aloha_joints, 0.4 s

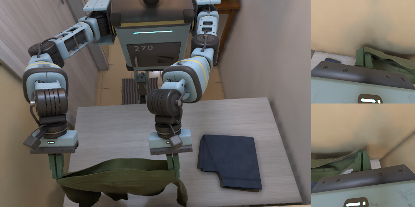R joints 120 30 -84 59 68 -73 26, 709 -285 555, 74 -9 -67, 1 -99 14, 3. L joints 122 -7 -91 28 70 -72 35, 721 46 546, 74 10 -66, 1 -99 -14, 2. Torso joints 507. Base. Camera 814 7 1153, -46 -1 -89, 4 100 -3
[2.126, -0.129, -1.588, 0.494, 1.218, -1.255, 0.610, 0.02, 2.095, 0.518, -1.468, 1.034, 1.192, -1.282, 0.458, 0.03, 0.507, 0.000, 0.000, 0.000]

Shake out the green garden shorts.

[2.122, -0.131, -1.588, 0.488, 1.211, -1.242, 0.612, 0.00, 2.093, 0.514, -1.465, 1.023, 1.191, -1.273, 0.455, 0.04, 0.507, 0.000, 0.000, 0.000]
